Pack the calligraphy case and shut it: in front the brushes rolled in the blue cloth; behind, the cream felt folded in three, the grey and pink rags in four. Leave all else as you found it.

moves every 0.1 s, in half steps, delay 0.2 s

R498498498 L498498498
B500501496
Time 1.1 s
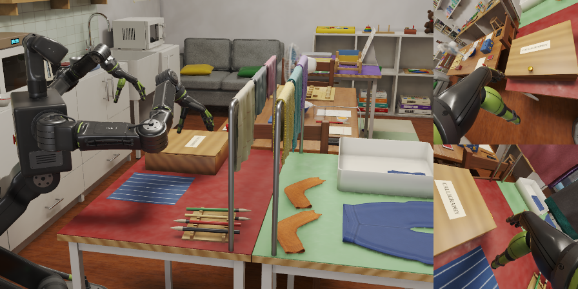C517 R480635734500600500592500538096t515488623i521606624m504606625r487607622l472604602e451618654 L409624804500600499408499462096t515512623i521394624m504394625r487393622l472396602e334609839

B500505487
B500510473
B501514460
B501518449
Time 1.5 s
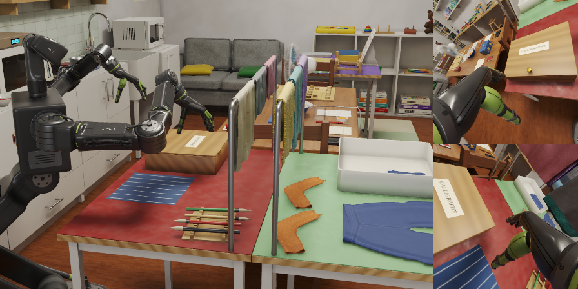C517 R481635729500600500594500533096t515488623i521606624m504606625r487607622l472604602e448618652 L414624802500600499406499467096t515512623i521394624m504394625r487393622l472396602e338609841

B501522440
B501525432
B502526428
B502527425
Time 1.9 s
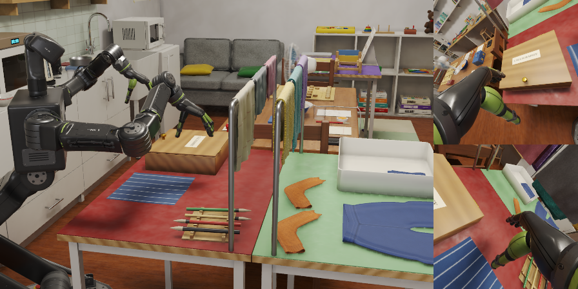C517 R480635715500600500598500517096t515488623i521606624m504606625r487607622l472604602e434618643 L426624797499600499402499483096t515512623i521394624m504394625r487393622l472396602e359609848

B502527425
B502526428
B501524434
B501521441
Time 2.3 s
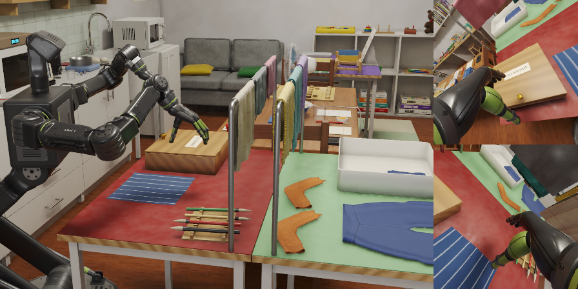C517 R475635693500600500600500493096t515488623i521606624m504606625r487607622l472604602e415618635 L442624787499600499400499508096t515512623i521394624m504394625r487393622l472396602e388609852

B501517451
B501513462
B500509474
B500505488
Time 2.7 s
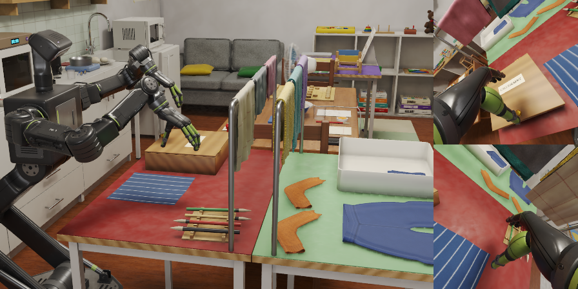C517 R469635681500600500598500479096t515488623i521606624m504606625r487607622l472604602e401618632 L450624778499600499402499521096t515512623i521394624m504394625r487393622l472396602e407609850

hold
hold
hold
hold
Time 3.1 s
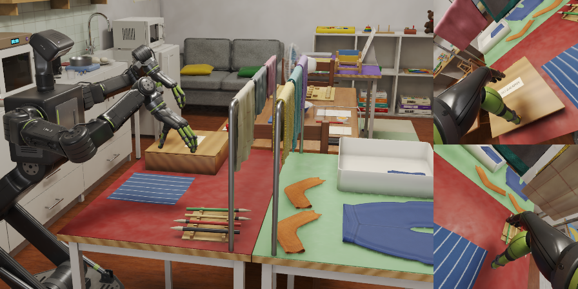C517 R469635680500600500597500478096t515488623i521606624m504606625r487607622l472604602e399618632 L451624778499600499403499522096t515512623i521394624m504394625r487393622l472396602e410609850

hold
L495504503500502500500t500497501i500501500m500501500r500502500l500501501
L493512507500506500500t500491502i500504501m500503500r500504500l500503502
L492518513500510500500t500494502r500504500
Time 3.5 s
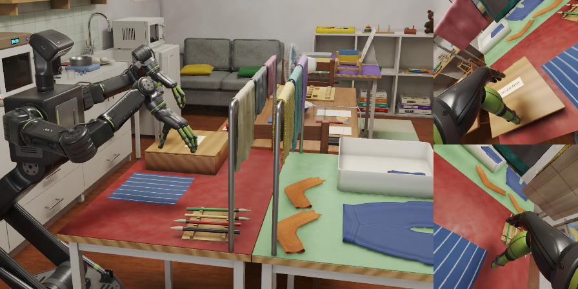C517 R469635680500600500597500478096t515488623i521606624m504606625r487607622l472604602e399618632 L451625778499600499403499523096t515512623i521395624m504394625r488394622l472396602e409609851

L491524517500514498500t500482504i500510503m500508501r500505500l500504502
L491528519500514498500t500500499i500504500m500505500r500504500
L489530520500514500500t500493501i500505501m500501500r500505500l500503502
L489532520500516500500t500505498i500499499m500503500r500504500l500501500
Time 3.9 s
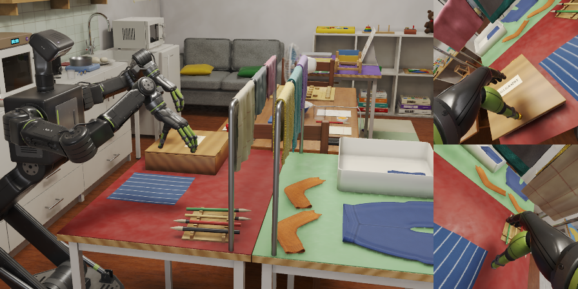C517 R469635680500600500598500478096t515488623i521606624m504606625r487607622l472604602e399618632 L449631782500600499406500533083t515501626i521404626m504401626r488400622l472401605e403612856

L491532521500516500500t500497499i500502499m500504500r500505500l500502501
L491532521502516500500i500501499r500505500l500504502
L489530520502516498500t500495499i500503500m500504500r500505500l500505502
L489530520500514498500t500498500i500504500m500505500r500505500
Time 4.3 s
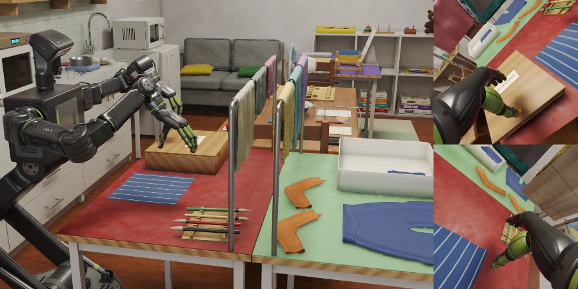C517 R469635680500600500598500478096t515488623i521606624m504606625r487607622l472604602e399618632 L447637786499600500410499543079t515498625i521405626m504404626r488406622l472405607e393615861

L488532522500514500500t500497500i500510500m500510500r500505500l500504501
L488532522500516500500t500497500i500503500m500505500r500505500l500504501
L489530520500516500500i500504500m500505500r500505500l500505501
L491528517500514500500t500498500i500504500m500504500r500505500
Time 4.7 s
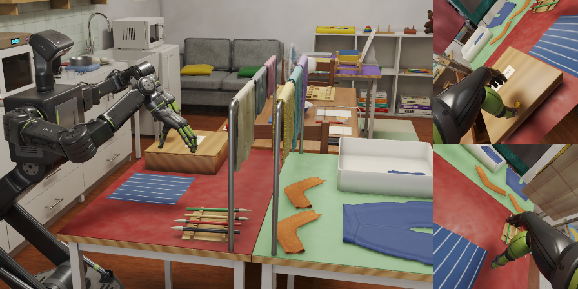C517 R469635680500600500598500478096t515488623i521606624m504606625r487607622l472604602e399618632 L445645791500600500415500553067t515495625i521412626m504413626r488412621l472411609e383616865

L492522515500512500500t500497500i500504500m500505500r500504500l500503500
L492516511500508500500i500504500
L495510507500504498500t500497500i500503500
L498504502500502500500t500497500
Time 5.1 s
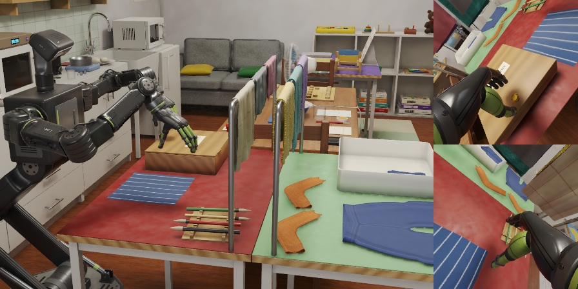C517 R469635680500600500598500478096t515488623i521606624m504606625r487607622l472604602e399618632 L444650795500600500420500560059t515491625i521417626m504417626r488417621l472415609e376616866

Lm500502500
Lt500490499i500506499m500504499
Lt500498500i500502500m500501500
L496496499t500501500i500499500m500499500
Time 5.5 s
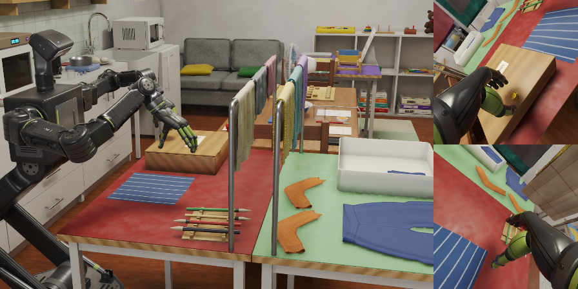C517 R469635680500600500598500478096t515488623i521606624m504606625r487607622l472604602e399618632 L444651795500600500421500561053t515487625i521420625m504419625r488417622l472415609e376616866

hold
L498500498t500502500r500501500l500501500
L498506498
L498514498t500497500i500502500m500501500r500502500l500502500
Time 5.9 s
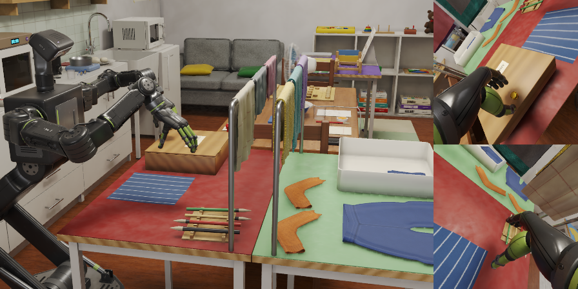C517 R469635680500600500597500478096t515488623i521606624m504606625r487607622l472604602e399618632 L444651795500600500421500561054t515488625i521419625m504419625r488418622l472416609e376616866

L496520499t500492499i500504499m500502499
L496524499502500498500t500496500i500502500m500501500r500503500l500502500
L498526500t501488498i500506499m500505499
L498524498t500499500i500501500m500501500r500502500l500502500
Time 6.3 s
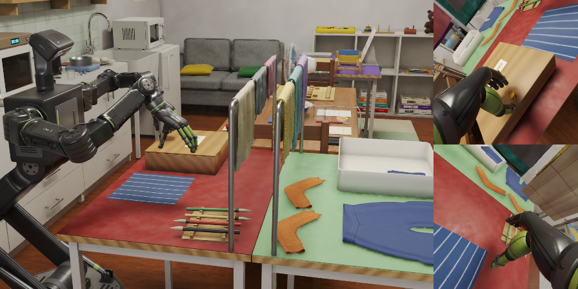C517 R469635680500600500597500478096t515488623i521606624m504606625r487607622l472604602e399618632 L443655795500600500421500561046t515482624i521422625m504420625r488420622l472418609e375616866

L496522497t500503500m500502500
L496518499t499506501r500501500l500502500
L498512500
hold
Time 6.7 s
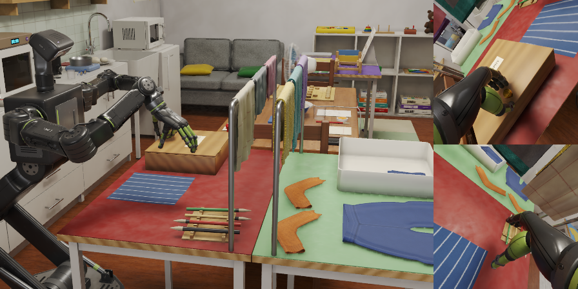C517 R469635680500600500598500478096t515488623i521606624m504606625r487607622l472604602e399618632 L443661795500600500421500561045t515482624i521423625m504422625r488422622l472420609e374616867

L498500498
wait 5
L496496497
hold
hold
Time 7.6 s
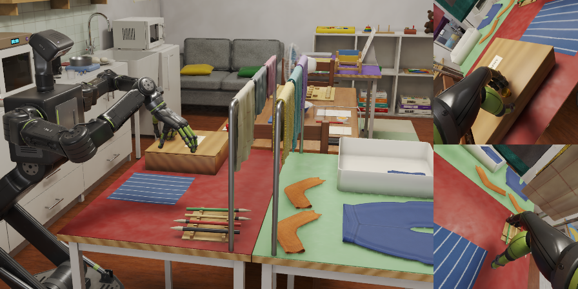C517 R469635680500600500597500478096t515488623i521606624m504606625r487607622l472604602e399618632 L443662795500600500421500561046t515484625i521423625m504423625r488422622l472421609e374616867

hold
Lt500488500i500511501m500511501r500512500l500512500
L500498500
Lt500488500i500512500m500512500r500512500l500511500
L498498498500502500500t500497499i500503499m500502499r500507500l500506500
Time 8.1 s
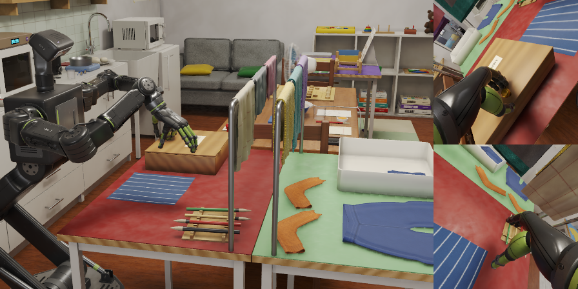C517 R469635680500600500597500478096t515488623i521606624m504606625r487607622l472604602e399618632 L443661795500600500421500561029t515475625i521431626m504431626r488431622l472430609e374616867

Lt501490497i500507498m500504498r500505500l500505500
Lt502482494i500510497m500505498
Lt502477492i499513496m500507498
Lr500503500l500502500
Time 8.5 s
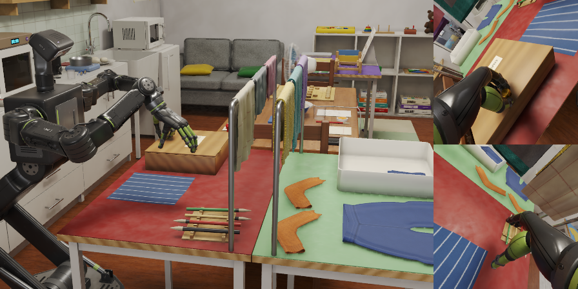C517 R469635680500600500597500478096t515488623i521606624m504606625r487607622l472604602e399618632 L443661795500600500421500562016t515468623i521438624m504436624r488438622l472436609e374616867

Li499510497m500503499l500502500
L503490496500498502500t503482493m500503499r500503500l500502500
L503482496499498504500t503481493i500511497l500502500
L505472497501498508500r500502500
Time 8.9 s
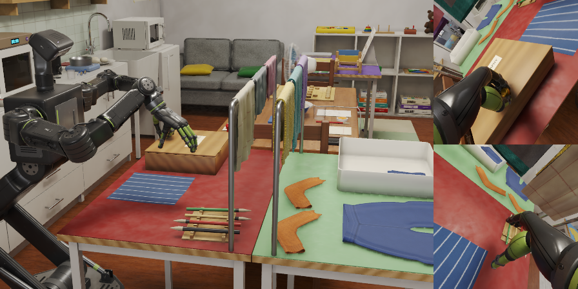C517 R469635681500600500598500478096t515488623i521606624m504606625r487607622l472604602e399618632 L443662795500600500421500561008t515464622i520440624m504441623r488441622l472439609e374616867

L507466497502500511500l501502500
L507460495504500513500
L509456495504500513500t502484494i499510497m500502500
L511454494504500513500t502486495i499509497
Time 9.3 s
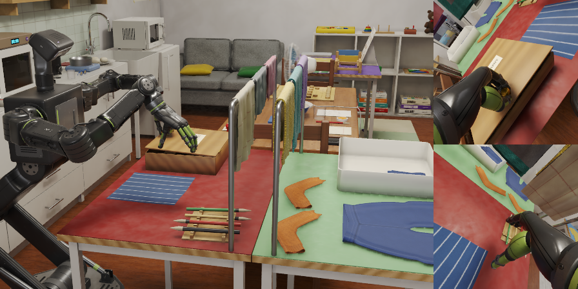C517 R469635680500600500598500478096t515488623i521606624m504606625r487607622l472604602e399618632 L444656795493600501421494561008t515463623i521440625m504442623r488443622l472441609e380616865

L511454494504500515500t502487496m500501500
L513456494502500514500t501488496i500508498
L513458494502500512500t501490497i500507498
L515456492504500513500t501491497
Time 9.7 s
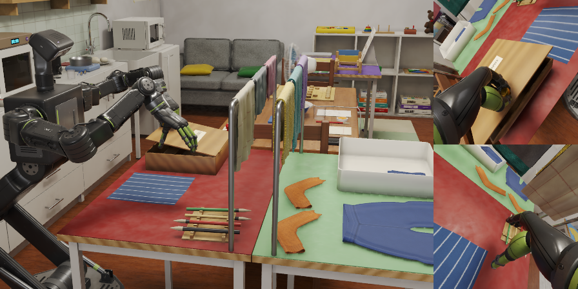C517 R469635680500600500597500478096t515488623i521606624m504606625r487607622l472604602e399618632 L446648795482598504422484561008t515464623i521439625m504442624r488443622l473442609e390617862

L515456492504500513500m501500500
L517458493504500513500t501492498i500506498
L517458493504500515500
L519460493502500514500i499507498m499500500
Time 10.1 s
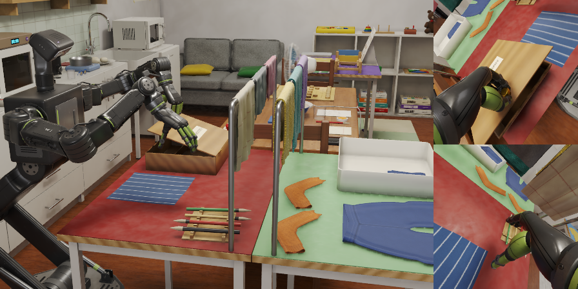C517 R469635680500600500597500478096t515488623i521606624m504606625r487607622l472604602e399618632 L449640794472596506424474560009t515464623i521439625m505441624r488443622l473442609e400616857

L520460491502500512500
L522460491504500513500
L522462491504500513500i500507498
L524462492502500512500t501493498
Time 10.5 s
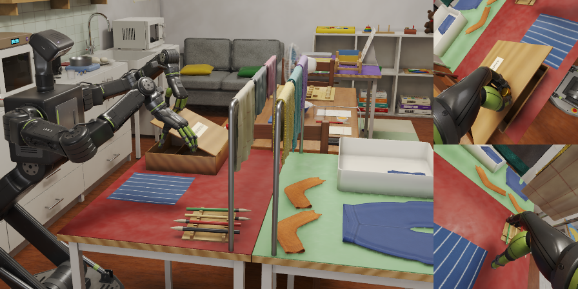C517 R469635680500600500598500478096t515488623i521606624m504606625r487607622l472604602e399618632 L453632793462592508428465559009t515464623i521438625m504441624r488443622l473442609e410614851

L524464492502500512500i500506498
L522468491502500511500t501494498
L518474491502500511500
L513480492503500507500
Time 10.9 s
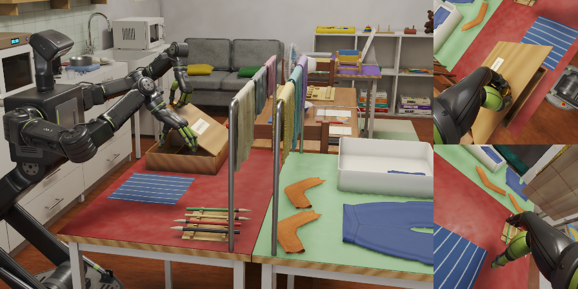C517 R469635680500600500597500478096t515488623i521606624m504606625r487607622l472604602e399618632 L458625792452587510432456558010t515464623i521438625m504441625r488443622l473442609e418610843

L509484493501500504500
Lt501492497i499507498
Lt501491497
Lt501490497i499508498m501502499r500501500
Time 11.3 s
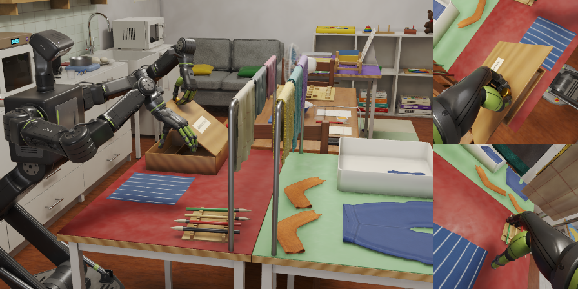C517 R469635680500600500598500478096t515488623i521606624m504606625r487607622l472604602e399618632 L460622792447584511435451558010t515465623i521438625m504441625r488443622l473442609e421608839

Lt502489497i500509498
R498498500 Lt502489497
R497498508506500499500 Ll500501500
R495498517511500496500 Lt501490497
R494500527517500495500 Lt501492498i499507498
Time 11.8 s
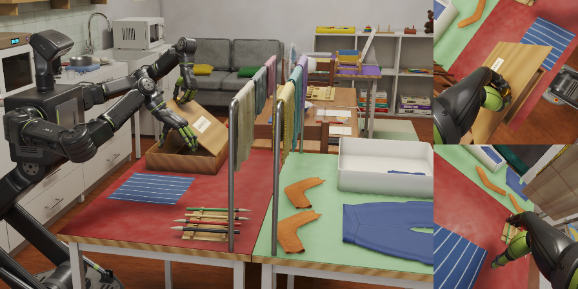C517 R469635682501600503597500478096t515488623i521606624m504606625r487607622l472604602e399619632 L461621791447584511434451558010t515464623i521439626m505441624r488444622l473442609e421608839

R495498534521498493500t500501500i500499500r500499500 L498496498t501493498m500501500
R493498541526498492500m500499500 Lt501494499i499506498
R493500545528498490500l500499500 Lt501495499
R492500547528498490500m500499500 Lt501496499i500505498m499500500
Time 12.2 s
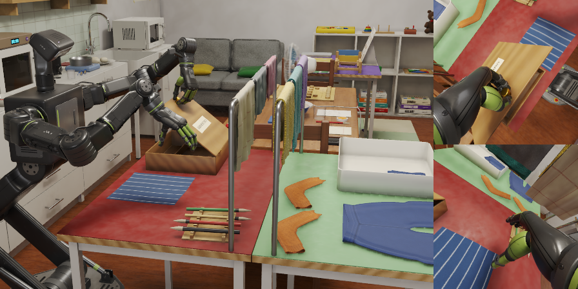C517 R468635691506598520598498479096t515489623i521604624m504606625r487606622l472604602e398622632 L461621791448584511434452558010t515465623i521438626m504441625r488444622l473443609e421608839

R493500545528500492500m500499500r500499500l500499500 Lt501497500
R493500545530500493500 Lt501498500i500504499
R493500545530498491500t500501501i500499501m500499500l500500501
R493500545528498490500
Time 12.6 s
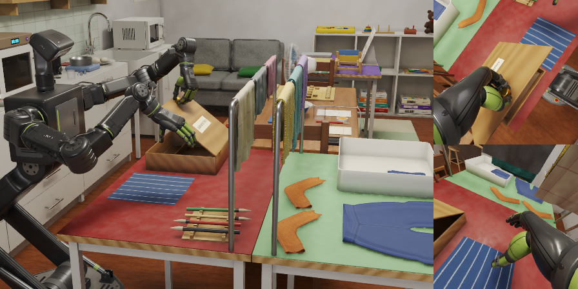C517 R467635702512591540598497479096t515489623i521605624m504605625r488605622l472603602e398628632 L461621791448584511434452558011t515465624i521438626m503440625r488444622l473443609e421608839

R494500548528498492500m500499500 Lt501499500
R494500548528498492500 Lt501500500i500503499m501500500
R492502547528498490500i500499500m500499500r500499500e497548516
R492502547528500490500e497548518 Lt501501500
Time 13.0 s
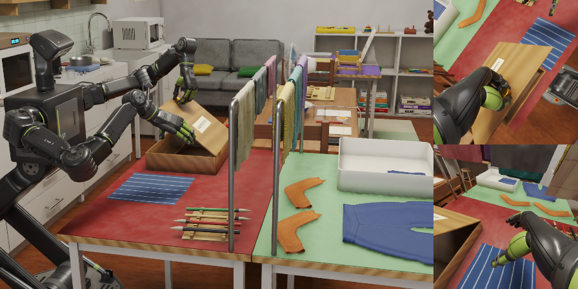C517 R466635712515582556598496479096t515490624i521604625m504604625r488605622l472603603e398636634 L461621791448584511434452558012t515465624i521438626m504440625r488444622l473443609e421608839

R494502548528500490500t500501500m500499500r500499500l500499501
R494502548528498490500 Lt501500500
R492502547530498491500m500499500r500499500 Lt501498499m500501499
R492500547530498491500 Lt501496499i499504499
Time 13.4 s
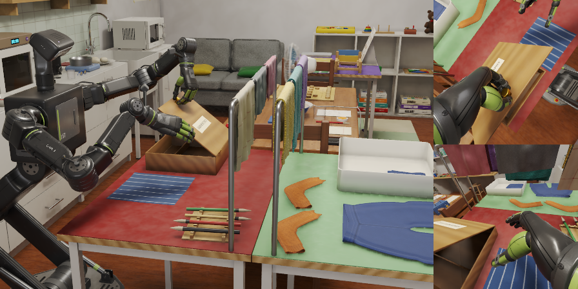C517 R465636723520567572598493479096t515491624i521603625m504603625r488603622l472602604e397645637 L461621791448584511434452558013t515466624i522438626m504439625r488444622l473443609e421608839

R493502545528500492500i500499500m500499500 Lm500502499
R493502541523500494500 Lt502493498i499506498
R494500536521498493500 Lt502492498m500503499
R496500526515498494500
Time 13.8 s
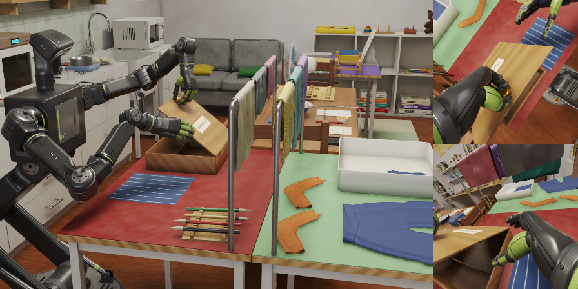C517 R464636734523550584597492478096t515491624i521602625m504602625r488603622l472601604e395655643 L461621791448584511434452558012t515466624i521438626m504439625r488444622l473443609e421608839

R497500516509500495500
hold
R496498499502500500500
R496496497502500500500 Lt501494498m500502499
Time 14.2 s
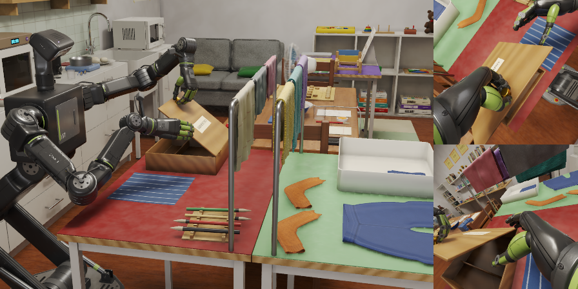C517 R464636738523543587597491478096t515491624i521602625m504602625r488603622l472601604e395659646 L461621791448584511434452558011t515465623i521438626m504440625r488444622l473443609e421608839

hold
R498498500 Lt502495499i500505499
R499498506 Lt502494499
R500500512 Lt502493498i500506498
R501498518 Lt502494498
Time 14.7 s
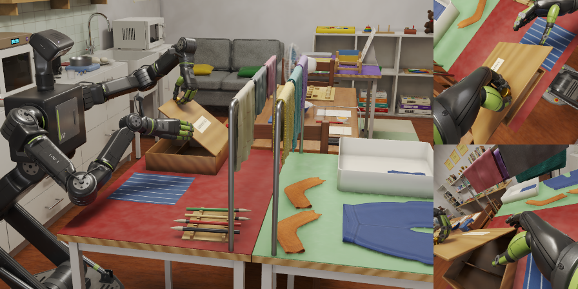C517 R464636739523542588597491478096t515491624i521602625m504602625r488603622l472601604e395660647 L461621791448584511434452558011t515465623i521438626m504440625r488444622l473443609e421608839

R503498521 Lt501495499i499505499
R502500523 Lt501496499
R502500525 Lt501494498
R502498523 Lt502495498
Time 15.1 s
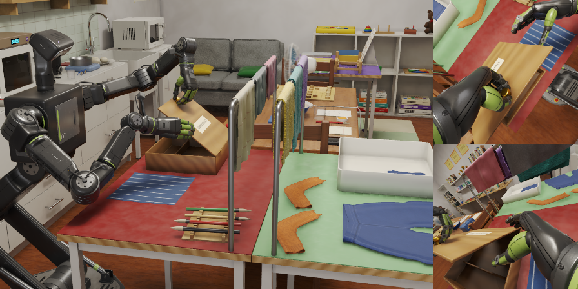C517 R465636743523542588597491478096t515491624i521602625m504602625r488603622l472601604e397660651 L461621791448584511434452558011t515465624i521438626m504440625r488444622l473443609e421608839

R503496521 Lt502496499i500504498
R503498517 Lt501497500i500504499
R502498514 Lt501495499
R500498512 Lt502493498i500506498
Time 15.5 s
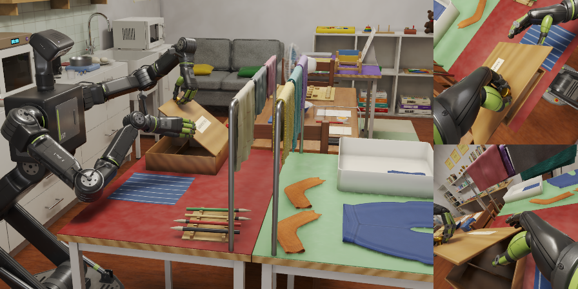C517 R466636749523542588597491478096t515491624i521602625m504602625r488603622l472601604e399660655 L461621791448585511434452558012t515465624i521438626m504440625r488444622l473443609e421608839

R502496511e509490506 Lt501494498i500506498
R505490507e512482500 Lt501496499i500504499
R508486503e513478496
R506488501e510482500 Li499505499
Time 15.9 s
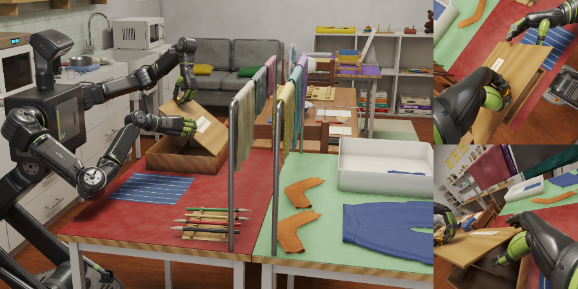C517 R467635751523542588597491478096t515491624i521602625m504602625r488603622l472601604e401658656 L461621791448584511434452558011t515465623i522438626m504440625r488444622l473443609e421608839

R504490499e506490501
Re504496503
Lt501497499i500504498
Li500504499m500501500
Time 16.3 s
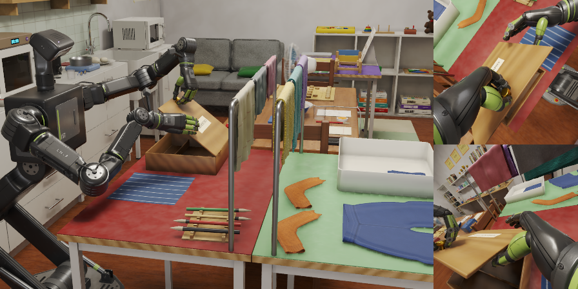C517 R469634752523542588597491478096t515491624i521602625m504602625r488603622l472601604e402655656 L461621791448584511434452558012t515465624i521438626m504440625r488444622l473443609e421608839

Li500503499
Lt502495499i499505499m500502499
Lt502494499
R496496497
R494496497
R496496497 Lt501496499i500504499
Lt501498500m500501500
Lt501499500i500503499
